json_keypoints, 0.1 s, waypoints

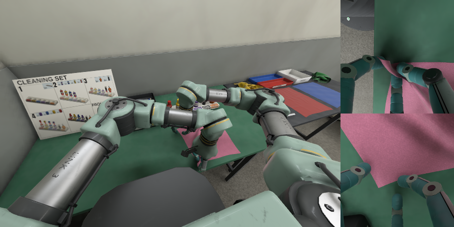R 444 -198 28, 2 2 -100, -75 66 0, 44, tips 0 -52 147, 8 5 147, -25 14 147. L 282 -217 16, -2 3 -100, 80 60 0, 15, tips 0 8 147, 25 -14 147, -8 -6 147. Base. Head -17 43. Camera 105 -27 506, 70 -21 -69, -30 -96 0
{"right": {"points": [441.6, -200.7, 147.7, 467.9, -218.8, 27.7, 419.8, -176.9, 27.8], "thumb": [0.0, -51.5, 146.9], "index": [8.3, 4.7, 146.9], "middle": [-24.9, 14.3, 147.2]}, "left": {"points": [283.8, -220.5, 135.5, 295.5, -206.8, 15.5, 267.7, -227.9, 15.5], "thumb": [0.0, 8.0, 146.9], "index": [24.8, -14.2, 146.7], "middle": [-8.0, -5.7, 146.7]}, "base": [0.0, 0.0, 0.000], "head": [-0.300, 0.750]}

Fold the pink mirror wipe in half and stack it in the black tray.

{"right": {"points": [441.7, -200.4, 140.3, 468.1, -218.4, 20.3, 420.2, -176.6, 20.3], "thumb": [0.0, -51.3, 146.9], "index": [8.2, 4.6, 146.9], "middle": [-24.7, 14.3, 147.2]}, "left": {"points": [283.4, -220.5, 134.5, 289.1, -211.2, 14.5, 273.1, -223.3, 14.5], "thumb": [0.0, 4.6, 145.4], "index": [24.7, -14.7, 146.9], "middle": [-3.5, -2.2, 144.6]}, "base": [0.0, -0.1, -0.001], "head": [-0.302, 0.750]}
